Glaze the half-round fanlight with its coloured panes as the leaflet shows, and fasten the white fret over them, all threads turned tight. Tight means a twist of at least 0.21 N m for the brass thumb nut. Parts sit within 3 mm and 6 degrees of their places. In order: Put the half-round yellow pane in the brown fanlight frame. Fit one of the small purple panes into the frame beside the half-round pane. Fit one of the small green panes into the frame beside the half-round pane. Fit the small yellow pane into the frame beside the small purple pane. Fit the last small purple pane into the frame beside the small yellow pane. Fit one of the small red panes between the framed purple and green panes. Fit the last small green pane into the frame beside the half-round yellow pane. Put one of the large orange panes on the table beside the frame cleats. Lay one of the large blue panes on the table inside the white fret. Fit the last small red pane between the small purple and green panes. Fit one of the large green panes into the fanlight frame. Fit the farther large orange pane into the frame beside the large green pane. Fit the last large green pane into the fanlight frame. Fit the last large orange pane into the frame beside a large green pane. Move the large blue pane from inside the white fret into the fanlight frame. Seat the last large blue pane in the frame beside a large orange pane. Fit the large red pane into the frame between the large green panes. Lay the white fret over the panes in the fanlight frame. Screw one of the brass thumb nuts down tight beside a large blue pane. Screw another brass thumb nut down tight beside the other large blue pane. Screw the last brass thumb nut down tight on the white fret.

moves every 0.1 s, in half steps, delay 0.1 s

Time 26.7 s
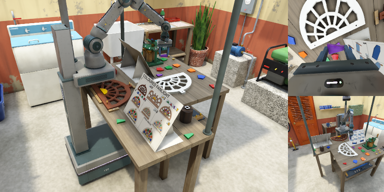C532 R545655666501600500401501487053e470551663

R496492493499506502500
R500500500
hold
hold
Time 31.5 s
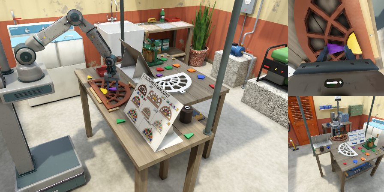C532 R447702606500600500400500492053e394573610

R502500499
R501502496
R500504492
R498508492500502500500
R498510494
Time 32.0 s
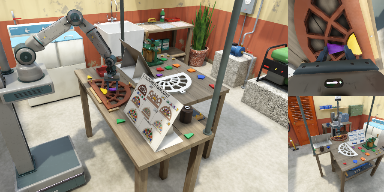C532 R447703605500600500400500493053e394573610

R499512496
R499512498
R502512499
R500512500
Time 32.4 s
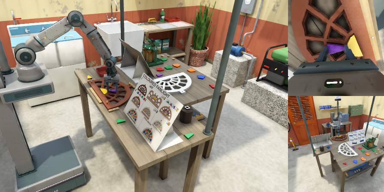C532 R447705605500600500400500493053e396575609

R500512500
R500512500
R500508500
R500506500500502500510
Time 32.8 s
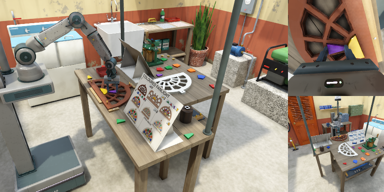C532 R447708605500600500400500493053e397577609

R500504500500502500505
R498502501500500500500
R500500500500500500500
hold
